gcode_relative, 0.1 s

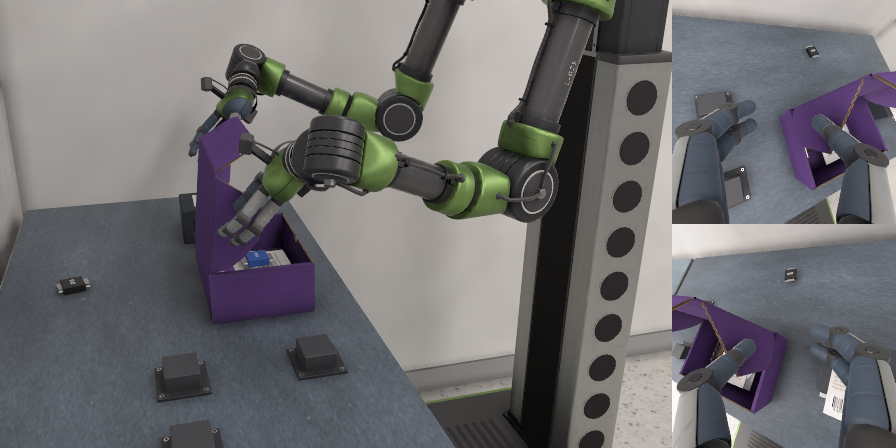R 620 -200 208, 59 41 -70, 34 -91 -24, 62, tips 0 -41 145, 12 38 147, -12 38 147. L 620 192 209, 59 -41 -70, -34 -91 25, 62, tips 0 41 146, 12 -38 146, -12 -38 146. Base. Camera 758 1224 594, -25 -90 -36, -96 27 0

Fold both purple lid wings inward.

T1 G91 G1 X4.6 Y0.8 Z0.4 A1.2 B6.2 C-3.3 S61.1
T2 G91 G1 X4.7 Y-1.1 Z0.7 A-1.3 B6.2 C3.0 S60.7
